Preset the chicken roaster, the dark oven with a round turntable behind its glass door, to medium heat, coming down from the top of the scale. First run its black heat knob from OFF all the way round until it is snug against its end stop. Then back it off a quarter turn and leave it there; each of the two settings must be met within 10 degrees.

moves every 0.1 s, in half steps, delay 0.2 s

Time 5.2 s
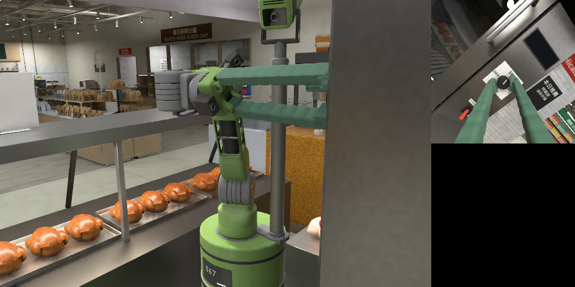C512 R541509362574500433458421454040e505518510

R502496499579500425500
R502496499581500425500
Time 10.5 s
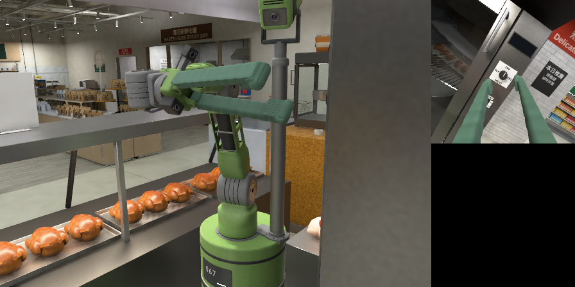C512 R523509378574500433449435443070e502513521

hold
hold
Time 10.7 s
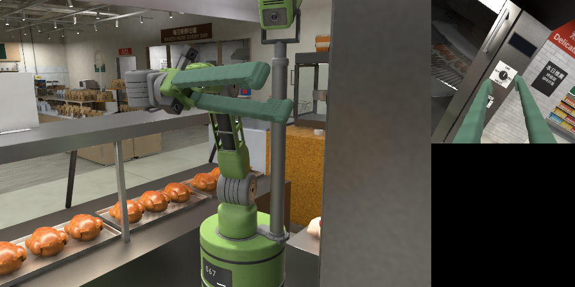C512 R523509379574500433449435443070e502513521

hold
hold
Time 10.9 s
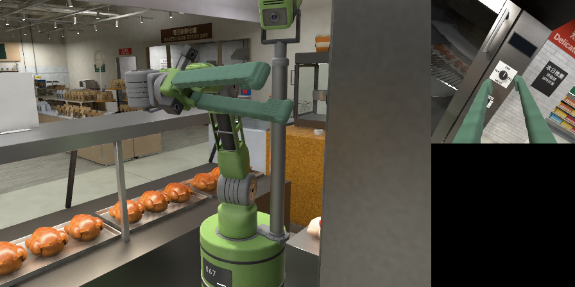C512 R523509378574500433449435443070e502513521

hold
hold
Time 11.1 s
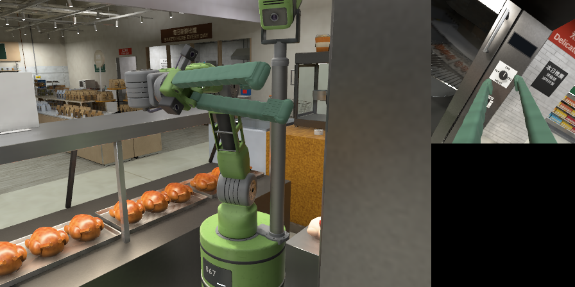C512 R523509378574500433449435443070e502513521

hold
hold
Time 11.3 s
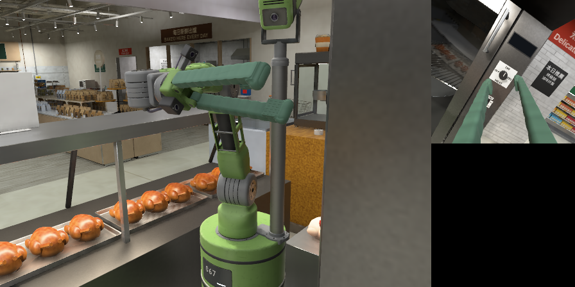C512 R523509378574500433449435443070e502513521

done
